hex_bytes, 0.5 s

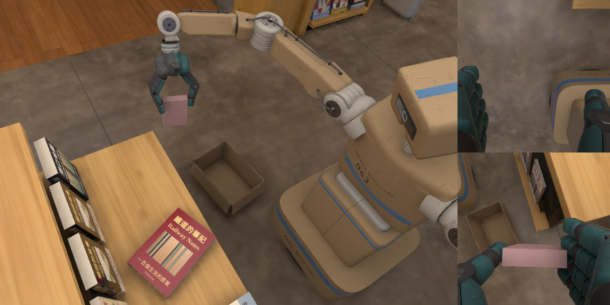R -89 875 817, 11 89 -45, -97 -1 -26, 83, tips 0 -55 180, 43 54 184, 14 54 184, -14 54 184, -43 54 184. L 527 947 31, 10 99 5, -52 1 85, 156, tips 0 97 180, 43 -93 183, 14 -93 183, -14 -93 183, -43 -93 183. Camera 1473, 10 82 57, 99 -12 0

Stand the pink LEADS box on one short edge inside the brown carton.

6134C1C7C95381B5E7901800800800800800800800800800800800800800800800801802800800800801000800800800800800800800800800800800800800800800
